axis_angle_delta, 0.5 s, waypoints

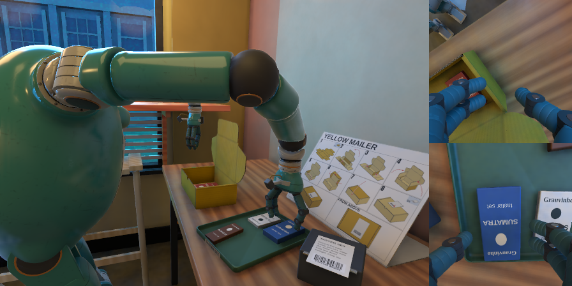R 503 -384 54, 0 0 -100, 4 100 0, 67, tips 0 -43 145, 12 42 147, -12 42 147. L 503 141 171, 0 1 -100, 78 63 1, 34, tips 0 26 145, 12 -25 146, -12 -25 146. Base. Camera -39 -792 401, 56 80 -20, 82 -57 3

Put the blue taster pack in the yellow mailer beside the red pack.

right position: 0.1 -0.1 -3.2; rotation: -0.36 -0.61 -0.71 0.7; gripper: 6.7; thumb: 0.0 0.0 0.0; middle: 0.0 0.0 0.0
left position: 0.0 0.0 0.0; gripper: 3.4; thumb: 0.0 0.0 0.0; index: 0.0 -0.1 0.0; middle: 0.0 -0.1 0.0
base: 0.0 0.0 0.0
